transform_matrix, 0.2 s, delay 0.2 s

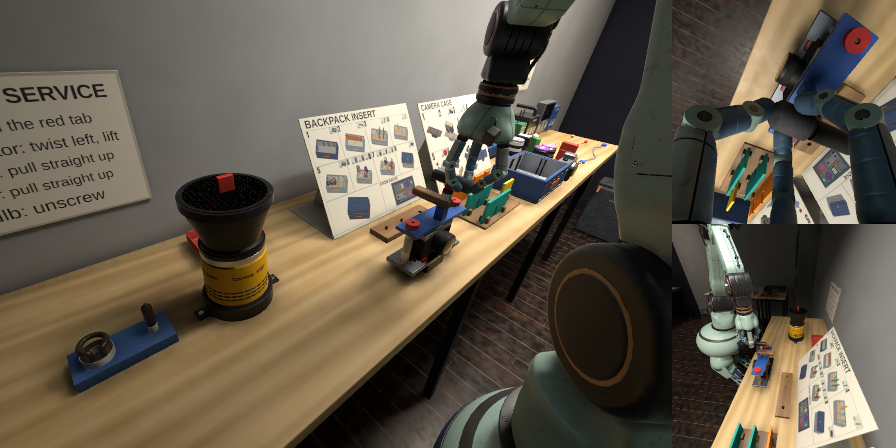R 255 -289 1037, 0 2 -100, 100 -3 0, 22, tips 0 -16 144, 19 8 145, -18 9 145. Base. Camera 35 284 1278, 59 -60 -53, -68 -73 7
matrix: 0.033 0.999 -0.004 0.255 0.999 -0.033 0.016 -0.289 0.016 -0.004 -1.000 1.037; gripper: 0.022; thumb: 0.000 -0.016 0.144; index: 0.019 0.008 0.145; middle: -0.018 0.009 0.145
base: 0.000 0.000 0.000

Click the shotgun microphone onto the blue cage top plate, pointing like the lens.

matrix: 0.034 0.999 0.004 0.258 0.999 -0.034 0.014 -0.289 0.014 0.003 -1.000 1.041; gripper: 0.032; thumb: 0.000 -0.024 0.145; index: 0.025 0.012 0.146; middle: -0.023 0.013 0.146
